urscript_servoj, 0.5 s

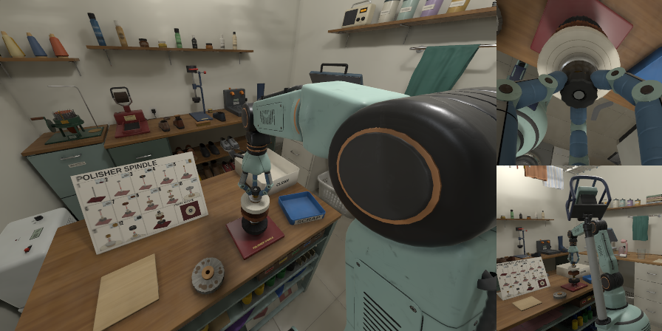R joints 13 2 94 3 74 79, 415 -85 235, 0 1 -100, -3 -100 -1, 28, tips 0 -22 146, 19 10 146, -20 11 146. Torso joints 162. Base. Camera 57 164 613, 72 -44 -54, -52 -85 0
servoj([0.2210, 0.0275, 1.6338, 0.0505, 1.2902, 1.3732])
rq_move(205)
set_thumb([0.000, -0.022, 0.146])
set_index([0.019, 0.010, 0.146])
set_middle([-0.020, 0.011, 0.146])
set_torso([0.162])
set_base([0.000, 0.000, 0.0000])

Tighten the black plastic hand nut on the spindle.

servoj([0.2197, 0.0276, 1.6311, 0.0384, 1.2948, 2.4841])
rq_move(231)
set_thumb([0.000, 0.006, 0.131])
set_index([-0.016, -0.007, 0.121])
set_middle([0.012, -0.008, 0.122])
